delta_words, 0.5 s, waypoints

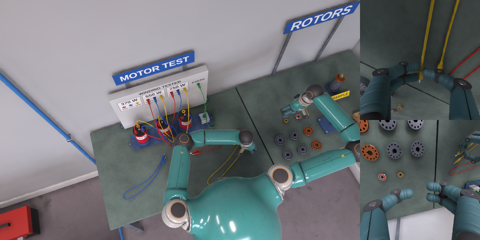R 492 1357 663, -22 98 3, -94 -20 -29, 23, tips 0 -20 129, 12 19 131, -12 19 130. L 292 1515 539, 18 98 13, -78 7 62, 4, tips 0 13 131, 12 -7 131, -12 -10 131. Base. Camera 1548, -5 90 43, 100 5 0

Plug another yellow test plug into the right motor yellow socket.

R right 0 open 1t500499500i500500500m500500500 L left 65 up 76 away 29 tipaway 14 cw 19 tipleft 16 close 4t500476481i500519487m500521488
